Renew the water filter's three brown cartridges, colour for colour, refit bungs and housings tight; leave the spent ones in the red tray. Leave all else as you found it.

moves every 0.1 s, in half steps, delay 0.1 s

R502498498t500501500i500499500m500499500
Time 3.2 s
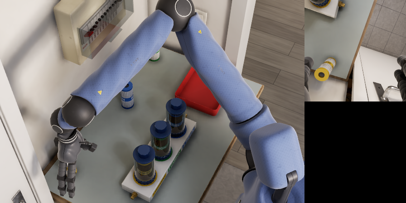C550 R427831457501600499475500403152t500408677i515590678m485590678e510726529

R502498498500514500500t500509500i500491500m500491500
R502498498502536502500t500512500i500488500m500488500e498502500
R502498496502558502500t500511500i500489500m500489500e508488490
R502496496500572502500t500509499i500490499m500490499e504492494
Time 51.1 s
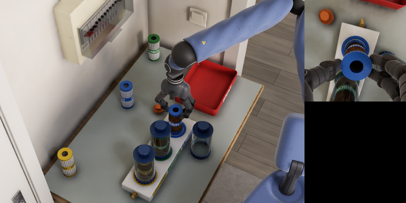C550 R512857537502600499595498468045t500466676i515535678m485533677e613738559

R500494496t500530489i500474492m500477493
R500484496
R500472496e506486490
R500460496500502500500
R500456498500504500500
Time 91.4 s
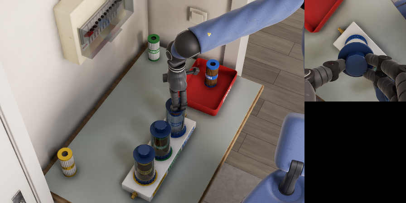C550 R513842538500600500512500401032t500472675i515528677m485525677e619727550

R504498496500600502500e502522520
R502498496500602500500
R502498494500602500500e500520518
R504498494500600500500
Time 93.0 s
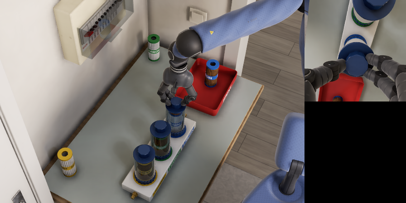C550 R514842537500600500405500531032t500473675i515529678m485526677e620736558

R498498494500488500500t500497500i500502500m500502500e500482484
R498498496500456498500t500496500i500503500m500503500
R498498496500422498500i500503500m500503500e500484486
R498498498500402500500m500503500
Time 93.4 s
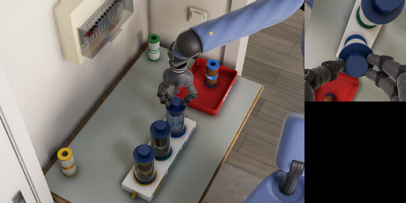C550 R514842537500600500400500510040t500469676i515532678m485530678e619731555

R498496498502400500500e502482486
R498496498502402500500t500498500m500502500
R496498498500406498500m500502500
R498500498500404498500t500498501
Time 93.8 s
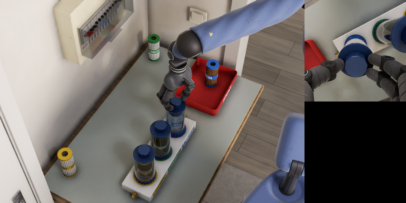C550 R513842537500600500418500442044t500467676i515534678m485532678e620727551

R496498498500402500500t500498501
R498498496502400500500
R498496496502400500500e498484484
R498496494502400498500
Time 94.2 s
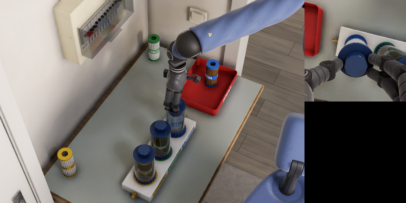C550 R513842538500600500476500403046t500465677i515534678m485534678e619726549

R498496496500400498500e498482482
R498498496500398500500
R498498496500398500500e500482480
R498498494502400500500
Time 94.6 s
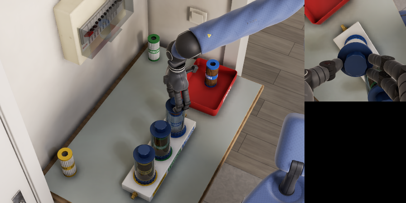C550 R513842537500600500547500412046t500465677i515534678m485534678e619721545

R498496494502400500500
R500496494500398500500e498480478
R502498496500400498500
R500498496502400498500
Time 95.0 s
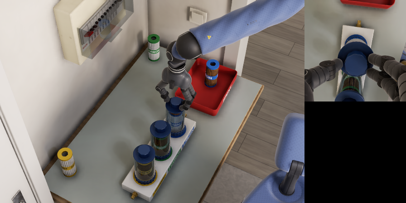C550 R513842537500600500594500466046t500465677i515534678m485534678e618717540

R500498494502400500500e498482478
R500498496500398500500
R502496496500398500500e500482476
R502498496500400498500
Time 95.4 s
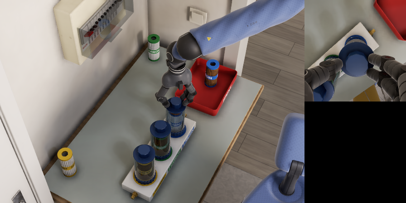C550 R513842536500600500593500538046t500465677i515534678m485534678e617712535

R502498496502400498500e495480472
R502498496500400500500
R502498498500398500500e497482474
R502496498500400500500
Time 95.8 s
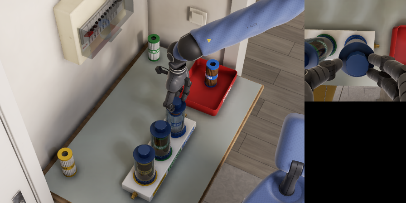C550 R513842536500600500544500590046t500465677i515534678m485534678e616708529

R500496498502424500500
R500498498502464500500
hold
hold
